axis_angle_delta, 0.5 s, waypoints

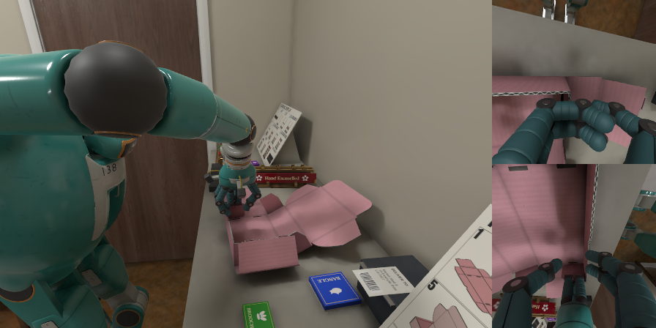R 452 -46 92, -3 30 -95, -100 -10 0, 34, tips 0 -26 145, 12 25 147, -12 25 146. L 444 56 36, -3 17 -99, -9 98 17, 0, tips 0 31 129, 12 23 90, -12 22 92. Base. Camera 430 -646 425, 8 94 -33, 100 -9 -2

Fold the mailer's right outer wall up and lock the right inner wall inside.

right position: -2.8 0.3 -3.9; rotation: 0.08 1.00 -0.04 0.3; gripper: 3.4; thumb: 0.0 0.0 0.1; index: 0.0 0.0 0.0; middle: 0.0 0.1 0.0
left position: -0.1 0.4 -1.1; rotation: 0.91 0.38 0.17 0.7; thumb: 0.0 0.0 0.0; index: 0.0 -0.2 0.7; middle: 0.0 -0.1 0.2
base: 0.0 0.0 0.0
